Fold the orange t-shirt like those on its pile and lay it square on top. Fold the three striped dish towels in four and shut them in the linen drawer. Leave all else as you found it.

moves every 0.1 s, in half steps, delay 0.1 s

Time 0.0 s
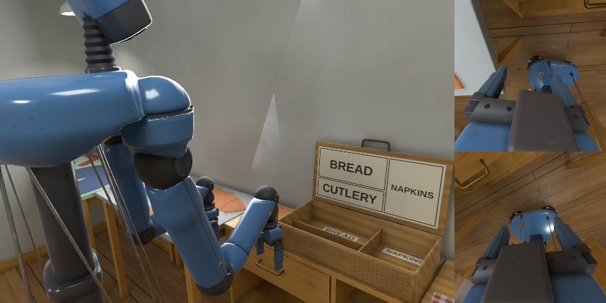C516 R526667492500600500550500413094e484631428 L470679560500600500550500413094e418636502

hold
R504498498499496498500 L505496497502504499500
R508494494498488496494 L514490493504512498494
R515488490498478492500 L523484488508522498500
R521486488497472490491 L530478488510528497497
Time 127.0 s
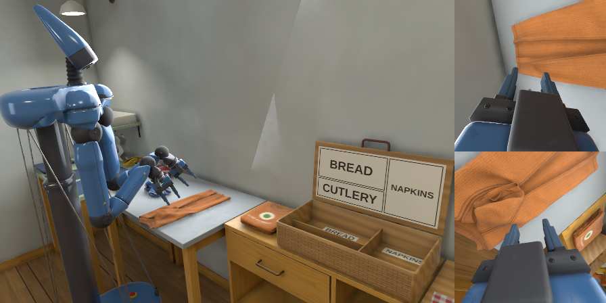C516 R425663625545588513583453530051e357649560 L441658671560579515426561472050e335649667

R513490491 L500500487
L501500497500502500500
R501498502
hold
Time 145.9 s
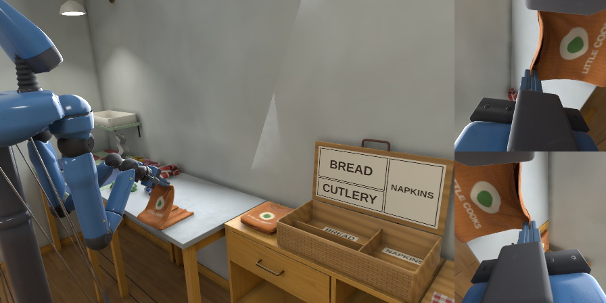C516 R419638616551562560540421547004e370649518 L397638639561562550452578461003e298648593

hold
hold
hold
hold
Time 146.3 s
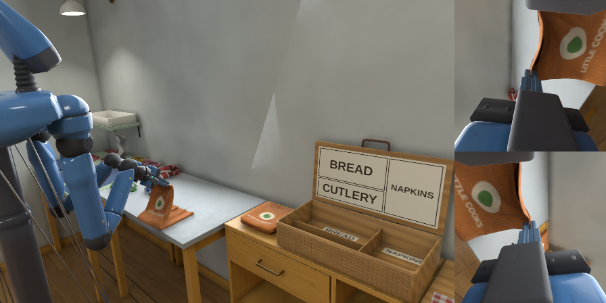C516 R419638616552561560540421547004e370649518 L397638638561562550452579461003e298648592

hold
hold
hold
hold
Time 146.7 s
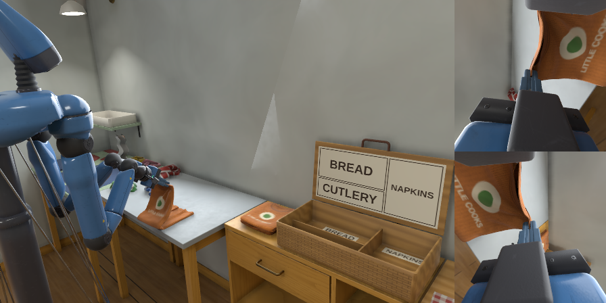C516 R419638616552561560540421547004e370649518 L397638638561562550452579461003e298648592

hold
hold
hold
hold
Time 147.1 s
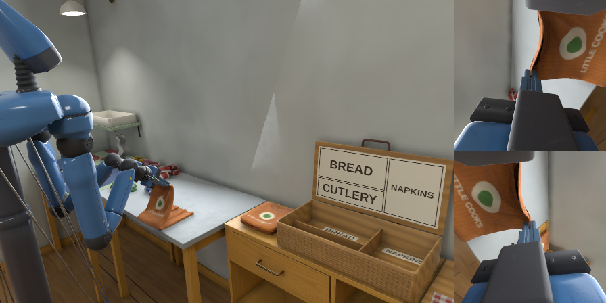C516 R419638616552561560540421547004e370649518 L397638638561562550452579461003e298648592

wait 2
R504504504496500504500 L504504503496498504500
R508510507489500510500 L508510507490498512500
R514514511483500515500 L511516513486496516500
R519520515478500518500 L514520515481496521500
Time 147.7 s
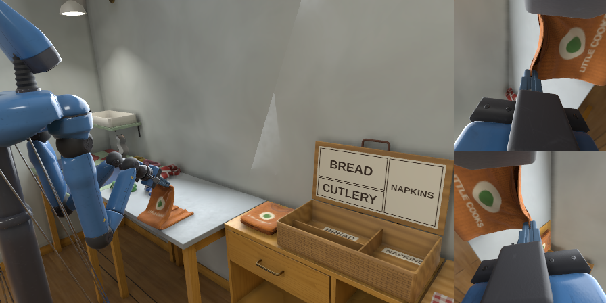C516 R420639617549565557543424550004e372648522 L398639639558566548449575458003e302648594

R518524518477500521500 L517522516480496523500
R518526518477500521500 L517524516480494523500
R520526517478500520500 L515526517480494523500
R518528518478500520500 L515528517482496522500
